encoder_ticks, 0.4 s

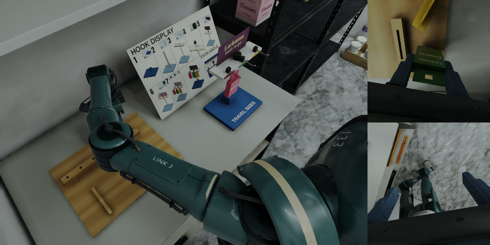R joints 149 73 -118 112 -61 111 -118, 331 -351 370, -3 2 -100, -37 -93 -1, 110. L joints 83 47 -96 46 -85 78 -77, 567 470 79, 1 -1 -100, 97 25 0, 49. Torso joints 452. Base. Camera 3 365 756, 56 -15 -81, -28 -96 -2
3743,2880,707,3325,1351,3315,708,110,2990,2588,951,2576,1080,2933,1176,49,452,0,0,2048

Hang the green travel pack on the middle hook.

3742,2881,706,3326,1349,3314,708,110,3098,2739,918,2893,1064,2995,1232,46,453,0,0,2048
